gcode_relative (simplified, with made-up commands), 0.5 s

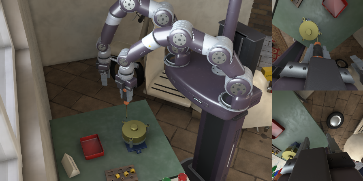R 341 -431 202, 0 0 -100, -66 -75 0, 60. L 369 -180 268, 0 0 -100, 24 -97 1, 30. Base. Camera 979 790 1246, -44 -64 -63, -83 56 0

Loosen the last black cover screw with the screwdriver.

T2 G91 G1 X-29.3 Y30.8 Z5.0 A0.1 B-0.6 C-59.1 S20.4
